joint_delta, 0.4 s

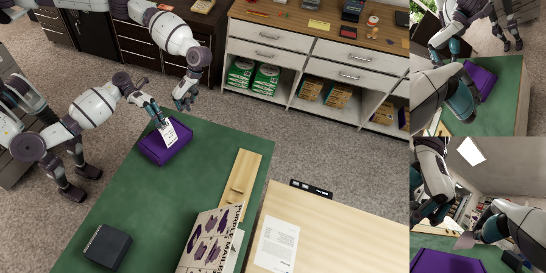R joints 56 7 -68 89 -44 -99 89, 774 63 1017, 69 -31 -65, 51 -42 75, 0, tips 22 54 154, 31 68 155, 5 69 155. L joints 94 29 -94 52 118 -79 -120, 845 208 985, 32 -1 -95, 66 72 21, 0, tips 29 -54 100, 26 -59 153, 8 -54 93. Torso joints 548. Base. Camera 1177 -538 1879, -19 56 -81, 94 35 3

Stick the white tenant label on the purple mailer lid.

R488452538450469434592500t501505499i499493498m500500500 Lt500499500i499498500m500500500 B500500500
